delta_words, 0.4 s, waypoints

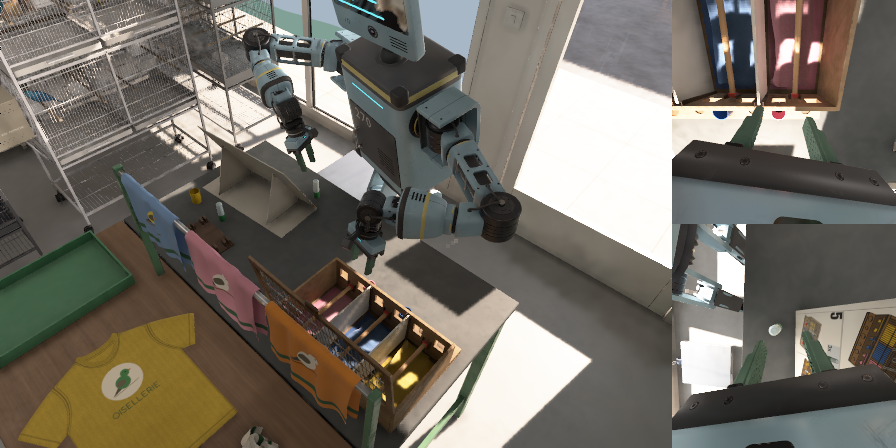R -95 1070 1339, 27 95 -15, -45 -1 -89, 50. L 76 1057 873, -9 99 -6, -56 0 83, 56. Base. Camera 1242, 0 72 70, 100 0 0

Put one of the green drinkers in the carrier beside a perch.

R right 19 down 73 away 10 tipaway 1 ccw 4 tipleft 2 close 1 L left 55 up 52 near 16 cw 19 tipleft 1 open 3 B500500500
